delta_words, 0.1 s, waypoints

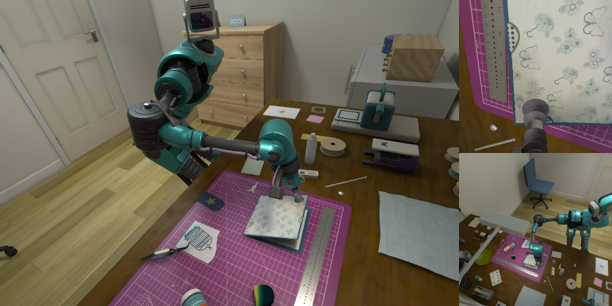R 134 450 411, 32 94 -14, -93 34 16, 0. Camera 496, -5 58 81, 100 9 0

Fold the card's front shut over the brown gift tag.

R right 5 down 13 near 2 tipaway 3 tipleft 6
